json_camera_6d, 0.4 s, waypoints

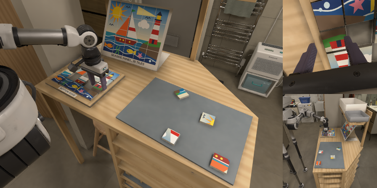R -187 -41 761, 1 72 70, -85 -36 39, 54. Base. Camera 539, -1 -72 -69
{"arm": {"position": [-0.187, -0.041, 0.761], "rotation": [-0.533, 0.594, -0.602, -0.846, -0.363, 0.391], "gripper": 0.054}, "base": [0.000, 0.000, 0.000]}

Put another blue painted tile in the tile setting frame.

{"arm": {"position": [-0.065, 0.012, 0.678], "rotation": [-0.533, 0.590, -0.607, -0.846, -0.360, 0.393], "gripper": 0.054}, "base": [0.000, 0.000, 0.000]}
